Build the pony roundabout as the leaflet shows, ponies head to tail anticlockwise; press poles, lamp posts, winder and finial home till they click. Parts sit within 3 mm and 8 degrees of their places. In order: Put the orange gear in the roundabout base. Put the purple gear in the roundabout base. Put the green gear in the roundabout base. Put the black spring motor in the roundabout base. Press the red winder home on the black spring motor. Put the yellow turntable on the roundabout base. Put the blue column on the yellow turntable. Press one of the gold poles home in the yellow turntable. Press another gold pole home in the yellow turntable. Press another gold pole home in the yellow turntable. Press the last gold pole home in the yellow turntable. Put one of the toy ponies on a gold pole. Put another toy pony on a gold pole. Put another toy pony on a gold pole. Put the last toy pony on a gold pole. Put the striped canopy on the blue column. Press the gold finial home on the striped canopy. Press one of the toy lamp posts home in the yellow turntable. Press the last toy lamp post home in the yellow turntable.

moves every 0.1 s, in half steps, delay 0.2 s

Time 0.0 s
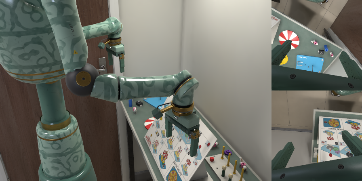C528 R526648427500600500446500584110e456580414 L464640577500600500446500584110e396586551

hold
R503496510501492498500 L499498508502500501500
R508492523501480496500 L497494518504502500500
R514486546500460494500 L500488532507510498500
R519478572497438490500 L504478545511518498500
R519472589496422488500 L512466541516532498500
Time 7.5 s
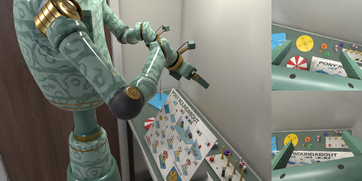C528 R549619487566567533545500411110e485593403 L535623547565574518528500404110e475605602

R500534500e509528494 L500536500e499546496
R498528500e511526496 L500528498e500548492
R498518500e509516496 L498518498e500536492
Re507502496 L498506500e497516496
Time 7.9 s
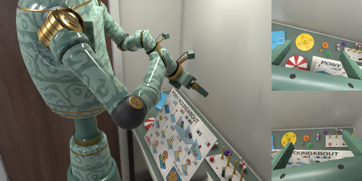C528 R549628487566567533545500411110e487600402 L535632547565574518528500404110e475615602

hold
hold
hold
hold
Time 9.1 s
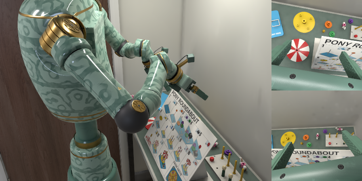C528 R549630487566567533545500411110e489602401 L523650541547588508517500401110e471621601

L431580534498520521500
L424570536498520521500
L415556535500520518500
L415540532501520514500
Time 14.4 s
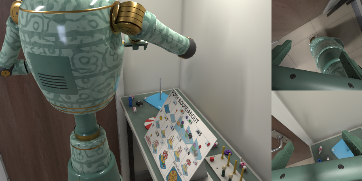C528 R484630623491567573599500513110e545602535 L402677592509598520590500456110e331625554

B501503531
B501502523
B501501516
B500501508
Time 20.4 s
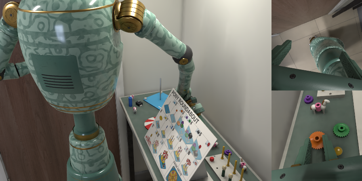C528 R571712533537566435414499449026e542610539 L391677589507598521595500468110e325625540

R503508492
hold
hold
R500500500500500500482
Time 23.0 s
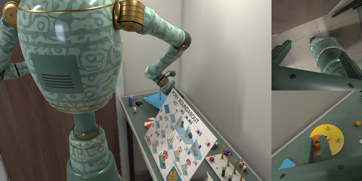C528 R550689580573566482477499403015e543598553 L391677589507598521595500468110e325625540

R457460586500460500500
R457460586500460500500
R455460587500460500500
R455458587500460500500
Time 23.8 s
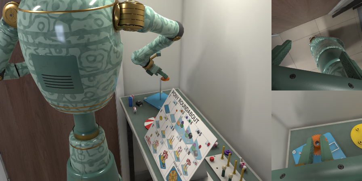C528 R530671618570566527537499407015e536590567 L391677589507598521595500468110e325625540

R485518526500486500500e482508510
R495522509
R498514501
hold
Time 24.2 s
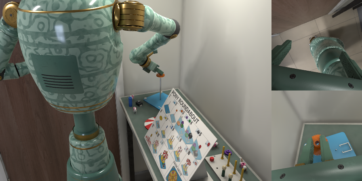C528 R525672628565566538551499414015e532589571 L391677589507598521595500468110e325625540

hold
hold
R502502499
R502506499
R499508498499502503500
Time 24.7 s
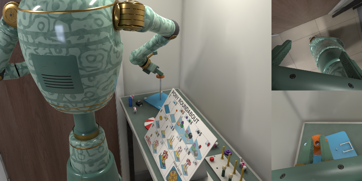C528 R525673628565566538551499414015e531590571 L391677589507598521595500468110e325625540

R499508498
R500508500
R500508500
R499508498
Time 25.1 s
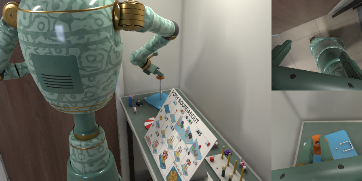C528 R525675628565567537550499413015e531591571 L391677589507598521595500468110e325625540

R499508498
R500506500
hold
hold
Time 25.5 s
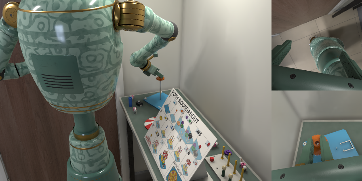C528 R525677628565567537550500413015e530592571 L391677589507598521595500468110e325625540

hold
R500508500
R500522500
R499540498
R499554498
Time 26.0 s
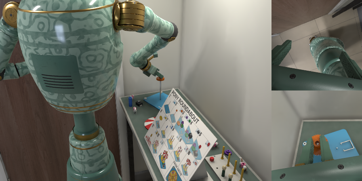C528 R525679628565567537550499413015e528594571 L391677589507598521595500468110e325625540

R499560498
R499560498
R499560498
R500562500
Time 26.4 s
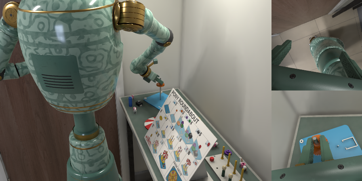C528 R525689628565567537550499413015e523600570 L391677589507598521595500468110e325625540

R500562500
R497560499
R497554499
R499544498
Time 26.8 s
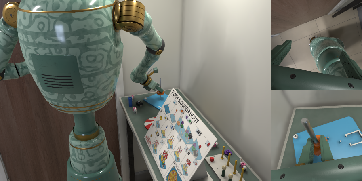C528 R525703628565567537550499413015e512609569 L391677589507598521595500468110e325625540

R499528498
R499514498
R500504500
hold
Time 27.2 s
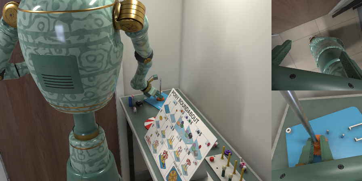C528 R525713628565567537550500413015e498618565 L391677589507598521595500468110e325625540

hold
hold
R500500496
R501500493
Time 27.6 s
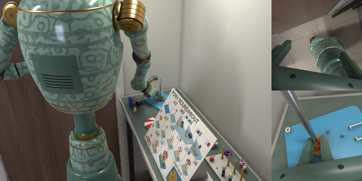C528 R525713628565567537550500413015e497619564 L391677589507598521595500468110e325625540

R504500489
R505500487
R505500487
R505500487
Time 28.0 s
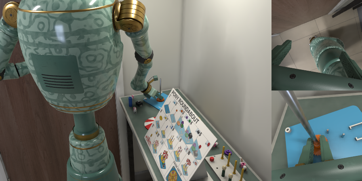C528 R525713626564567538551500414015e501618565 L391677589507598521595500468110e325625540

R505500487
R505500487
R505500487
R504500485
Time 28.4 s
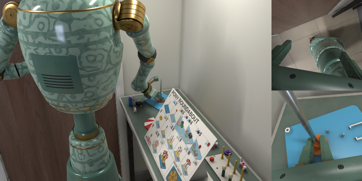C528 R526713624564567538550500414015e504617564 L391677589507598521595500468110e325625540

R504500485
R505500487
R505500487
R505500487
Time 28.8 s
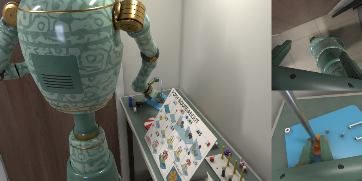C528 R526713622564567538551500414015e507616564 L391677589507598521595500468110e325625540

R505500487
R505500487
R505500487
R503500488500502500510
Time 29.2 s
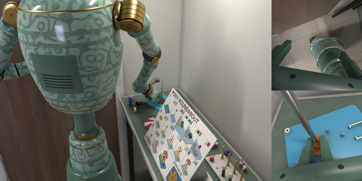C528 R527713620564567538550500414015e509616563 L391677589507598521595500468110e325625540

R503500492500502500507
hold
hold
hold
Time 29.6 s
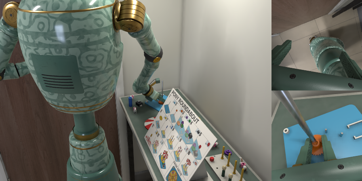C528 R528713618565567537550500413022e511616563 L391677589507598521595500468110e325625540

hold
R497494497
R491488495
R480472489
R472458480501500497500
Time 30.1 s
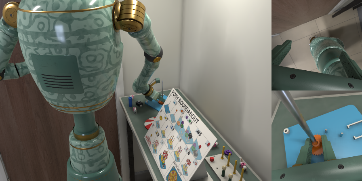C528 R527713618565567537550500413022e512615563 L391677589507598521595500468110e325625540

R475458467503506492500
R484466452507516486500
R499480437508526479500
R514492426510532472500
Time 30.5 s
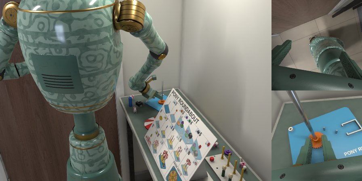C528 R522705614567565537548500413022e518612563 L391677589507598521595500468110e325625540

R522498419509536470500
R527498416509538470503
R531496415506540473500
R533492414501542478500
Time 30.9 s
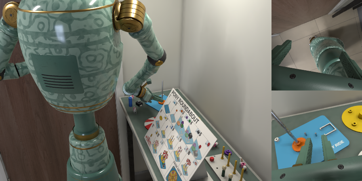C528 R524703598584549523527499404022e514619557 L391677589507598521595500468110e325625540

R539488414500544485500
R546486415501546491500e525502478
R550482420499546498500
R553480425500546504503
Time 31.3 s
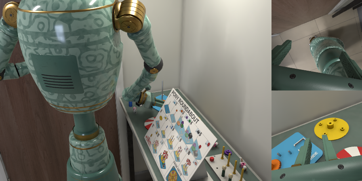C528 R532701580594534496496499400025e511625550 L391677589507598521595500468110e325625540

R556478428503546507500
R559478429504544509503
R561480430505544511500
R562484432507544510500
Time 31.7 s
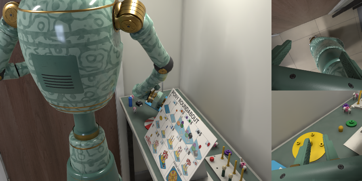C528 R543697563586536464462499408028e524622543 L391677589507598521595500468110e325625540

R565488433506542508500
R566492430505542507504
R567500428507540506500
R568506425507538506500
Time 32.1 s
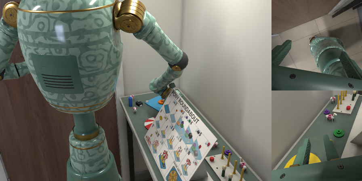C528 R557693547567544440434499425030e539615535 L391677589507598521595500468110e325625540

R570514420509532505500
R568522416511524506503
R564530416516514511500
R559536416520506511500
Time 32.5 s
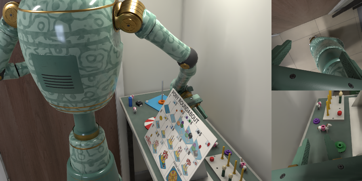C528 R572695530546550427416499447034e547610526 L391677589507598521595500468110e325625540

R553538421522500510500
R544536431520494511500
R530524454517494508500
R515514474511498506500
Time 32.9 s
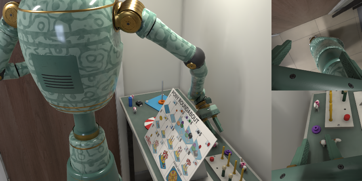C528 R585703512537562431412499452037e551606516 L391677589507598521595500468110e325625540

R504506489
R501502497
hold
hold
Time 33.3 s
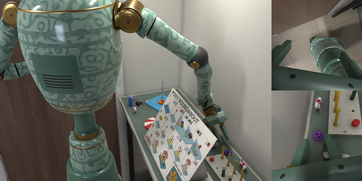C528 R590707505536569437414499450037e553604511 L391677589507598521595500468110e325625540

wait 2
R502504495500500500497
R506512489
R511524480500500500496
R514530472502500499492
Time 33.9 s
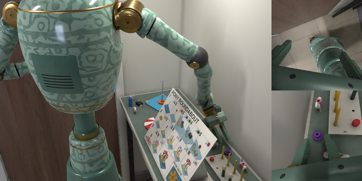C528 R590707504535569437413499450034e552604511 L391677589507598521595500468110e325625540

R514528472
R514524477
R509516485
R504508494
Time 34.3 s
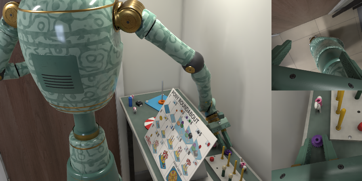C528 R593713499535570438413499450026e548610512 L391677589507598521595500468110e325625540

hold
R500500500
R500500500500500500482
hold
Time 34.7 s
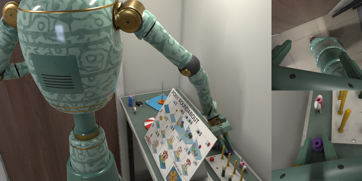C528 R594715497536570438413500450026e546613513 L391677589507598521595500468110e325625540

hold
hold
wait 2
R500492500
R500484500
